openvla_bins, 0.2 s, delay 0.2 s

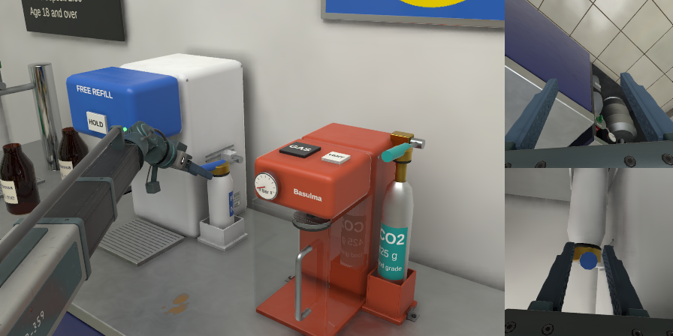R -128 13 1315, 49 30 82, -81 -20 56, 36. L -691 177 1206, 3 93 37, -99 7 -10, 80. Camera 712, -3 -93 -37

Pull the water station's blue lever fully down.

123 128 120 130 127 125 186 128 128 128 128 128 128 255
